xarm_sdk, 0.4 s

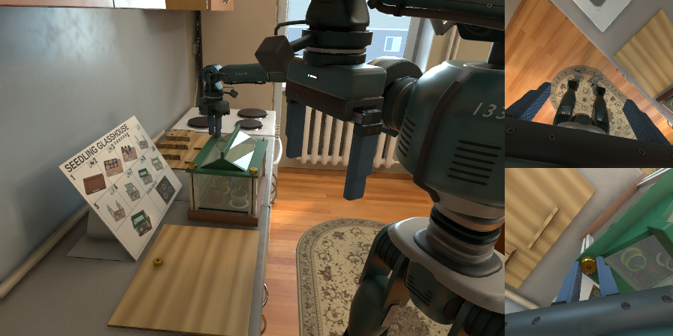R 274 -755 194, 0 0 -100, -42 91 0, 23. L 414 53 430, 0 0 -100, 0 -100 0, 110. Base. Camera 645 347 596, -39 -82 -42, -91 42 2
right.set_servo_cartesian([274.2, -754.8, 193.9, 180.0, 0.2, -155.0])
right.set_gripper_position(180)
left.set_servo_cartesian([413.6, 52.8, 429.8, 180.0, 0.0, 0.1])
left.set_gripper_position(850)
base.move(0.0, 0.0, 0.0)

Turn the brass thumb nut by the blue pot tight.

right.set_servo_cartesian([274.1, -754.8, 195.9, 180.0, 0.2, -155.5])
right.set_gripper_position(312)
left.set_servo_cartesian([413.5, 53.2, 429.8, 180.0, 0.0, 0.1])
base.move(-0.1, -0.1, 0.0)
